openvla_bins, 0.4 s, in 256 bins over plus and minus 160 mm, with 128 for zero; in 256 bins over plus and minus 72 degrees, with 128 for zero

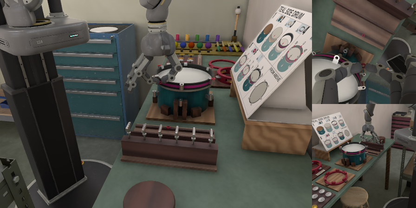R 14 -76 806, 5 88 47, -97 15 -17, 6, tips 0 -17 158, 30 109 168, 0 13 160, -30 109 169. Base. Camera 468, -2 -88 -47

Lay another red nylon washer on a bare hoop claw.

110 89 170 129 124 120 0 128 128 128 128 128 129 128 129 128 128 125 129 128 128 128
